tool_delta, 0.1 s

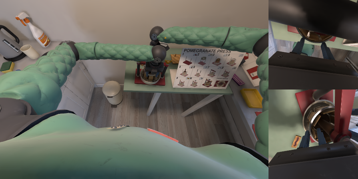R 135 591 559, -1 98 -19, -8 -19 -98, 25. L 126 591 441, 1 100 9, 100 0 -8, 56. Base. Camera 715, 0 88 48, 100 0 0

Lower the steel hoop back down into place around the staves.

R499503504498500500498 L501500506500502500499 B500500500
